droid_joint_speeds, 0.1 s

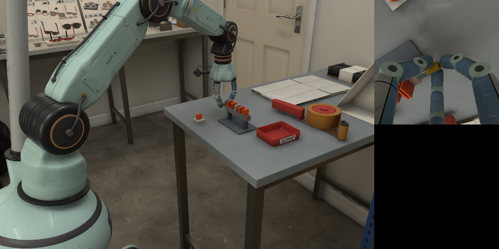R joints -16 34 73 -4 62 -10, 553 162 55, 0 0 -100, 89 46 0, 10, tips 0 -14 147, 12 7 146, -10 7 147. Torso joints 155. Camera -118 -754 522, 44 78 -44, 86 -51 -4

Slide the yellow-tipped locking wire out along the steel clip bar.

[-0.17, 0.11, -0.19, -0.03, 0.09, 0.17, 1.00, 0.000, 0.000, 0.000, 0.000, 0.000, 0.000, 0.000, 0.000, 0.000, 0.000]
